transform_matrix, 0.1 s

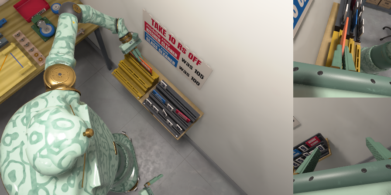R 326 -218 220, 90 32 -29, 28 -94 -18, 110. L 357 455 198, 39 -67 -63, -86 -50 1, 4. Base. Camera 250 -129 1373, 7 29 -95, 97 -23 0
right matrix: 0.331 0.277 0.902 0.326 -0.079 -0.945 0.319 -0.218 0.940 -0.177 -0.291 0.220; gripper: 0.110
left matrix: 0.325 -0.864 0.385 0.357 -0.541 -0.504 -0.674 0.455 0.776 0.010 -0.631 0.198; gripper: 0.004
base: 0.000 0.000 0.000

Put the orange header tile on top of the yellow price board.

right matrix: 0.331 0.277 0.902 0.326 -0.079 -0.944 0.319 -0.219 0.940 -0.177 -0.291 0.220
left matrix: 0.326 -0.863 0.387 0.356 -0.544 -0.506 -0.669 0.456 0.773 0.008 -0.635 0.187; gripper: 0.000
